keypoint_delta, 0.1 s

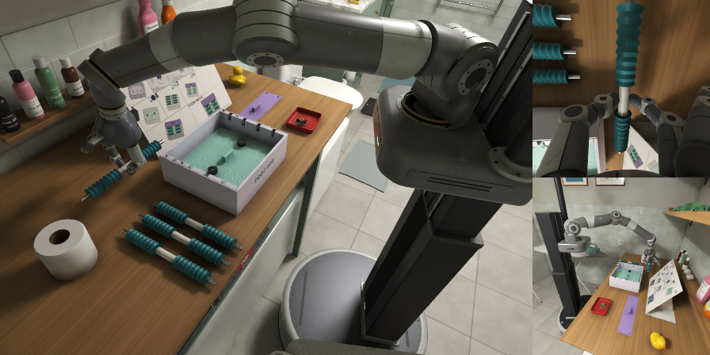R -349 627 677, -7 100 4, -86 -8 50, 12, tips 0 -14 175, 30 124 158, 0 21 177, -30 118 163. Base. Camera 731, 4 69 72, 100 -6 0

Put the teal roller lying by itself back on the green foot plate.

R506463502494499504515502493t500509496i500503497m500487496r500500500 B500500500
